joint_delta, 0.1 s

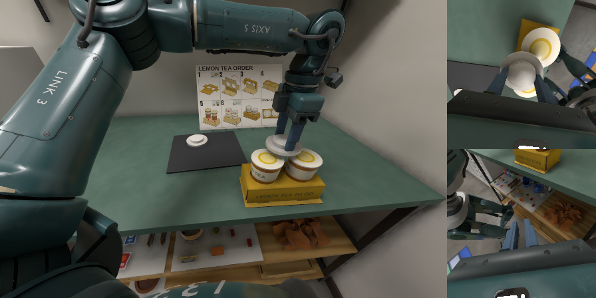R joints 110 109 -103 113 -39 85 -78, 292 -357 77, 10 82 -56, 99 -12 -1, 14. L joints 128 11 -111 80 -53 87 -2, 465 23 157, 2 1 -100, -89 -46 -2, 55. Torso joints 274. Base. Head 24 36. Camera 109 35 358, 74 33 -59, 40 -91 0

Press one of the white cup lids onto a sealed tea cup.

L495464512490505492528494 B500500500
